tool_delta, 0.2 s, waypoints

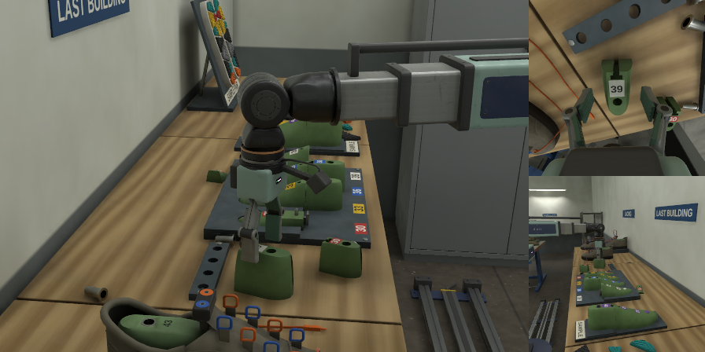R 4 441 919, 1 100 0, 43 0 90, 71. Camera 517, 1 34 94, 100 -2 0

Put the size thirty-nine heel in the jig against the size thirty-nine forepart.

R501500537500500500500
